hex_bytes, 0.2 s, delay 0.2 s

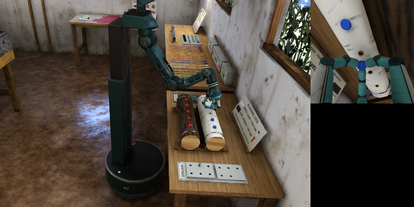R 414 904 1468, 0 100 1, -57 -1 82, 17, tips 0 -18 135, 14 8 135, -14 8 135. Base. Camera 1063, 2 51 86, 100 -5 0

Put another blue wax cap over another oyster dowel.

8037FC7FD80980981BFBF800800800800800800800800800800800800
